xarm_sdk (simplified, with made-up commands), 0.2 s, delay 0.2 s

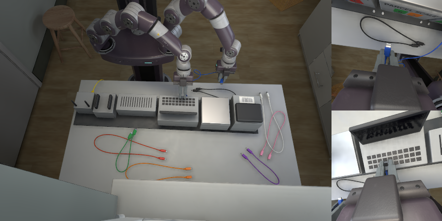R 374 269 118, 49 1 -87, -3 -100 -3, 13. L 252 480 90, 11 -2 -99, -2 -100 2, 15. Base. Camera 918 228 1139, -41 -4 -91, -4 100 -2
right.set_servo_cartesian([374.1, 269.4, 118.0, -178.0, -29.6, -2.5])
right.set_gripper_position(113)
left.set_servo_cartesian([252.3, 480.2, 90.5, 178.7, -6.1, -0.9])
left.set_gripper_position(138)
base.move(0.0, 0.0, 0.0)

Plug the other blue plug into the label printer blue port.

right.set_servo_cartesian([381.7, 268.7, 85.7, -179.7, -28.4, -1.4])
left.set_servo_cartesian([285.7, 569.2, 85.0, 179.3, -6.2, -0.9])
left.set_gripper_position(2)
base.move(0.1, -0.1, 0.0)
